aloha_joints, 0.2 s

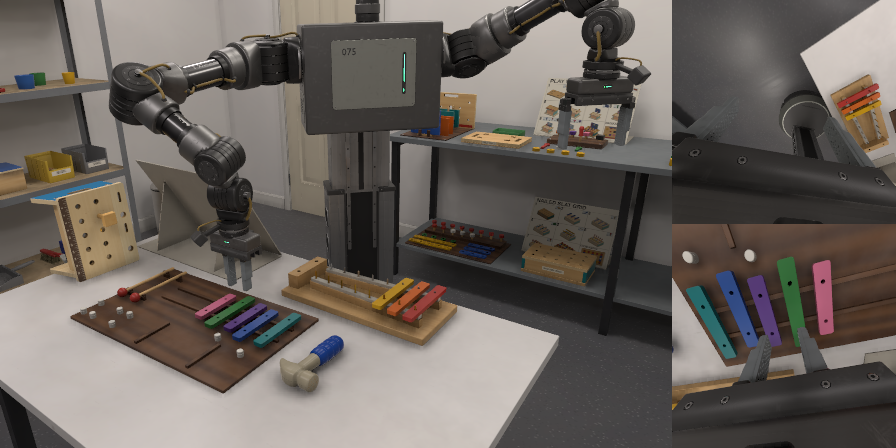R joints 85 52 -121 113 -58 -15 9, 410 -364 94, 0 0 -100, -67 -74 0, 36. L joints 129 38 -130 97 -72 28 143, 536 353 401, 0 0 -100, 0 -100 0, 110. Torso joints 815. Base. Camera 1507 -284 643, -93 12 -36, 14 99 -3
[2.259, 0.655, -2.274, 1.696, -1.263, 0.494, 2.497, 1.00, 1.489, 0.910, -2.117, 1.965, -1.009, -0.270, 0.159, 0.33, 0.815, 0.000, 0.000, 0.000]

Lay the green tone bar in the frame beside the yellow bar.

[2.257, 0.655, -2.275, 1.694, -1.263, 0.494, 2.496, 1.00, 1.428, 0.944, -2.131, 1.887, -0.939, -0.279, 0.045, 0.33, 0.816, 0.000, 0.000, 0.000]
